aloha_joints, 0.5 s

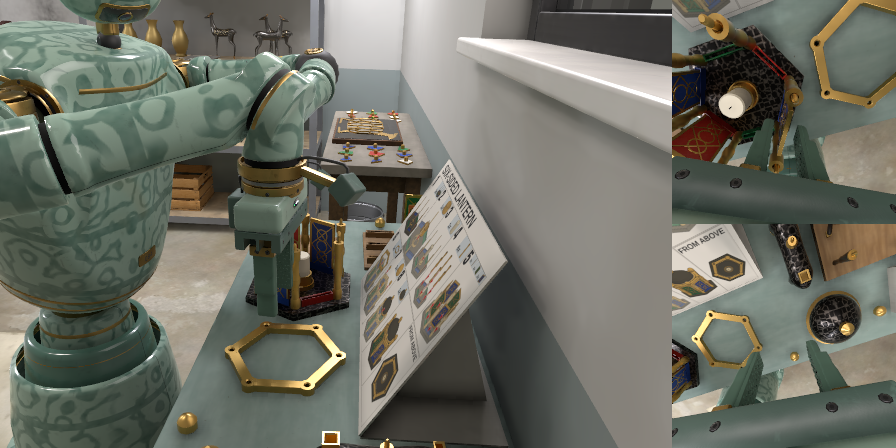R joints 112 59 -84 99 139 -125 82, 539 -333 222, 1 0 -100, 3 -100 0, 52. L joints 115 10 -102 106 123 -93 102, 433 -19 126, 0 0 -100, -35 -94 0, 25. Torso joints 184. Base. Camera 709 -824 516, -19 91 -38, 98 22 3
[2.003, 0.166, -1.773, 1.855, 2.147, -1.621, 1.786, 0.23, 1.957, 1.029, -1.460, 1.725, 2.418, -2.185, 1.439, 0.47, 0.184, 0.000, 0.000, 0.000]

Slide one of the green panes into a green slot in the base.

[2.106, 0.379, -1.747, 1.882, 2.211, -1.678, 1.749, 0.23, 1.956, 1.030, -1.460, 1.725, 2.417, -2.184, 1.439, 0.47, 0.184, 0.000, 0.000, 0.000]
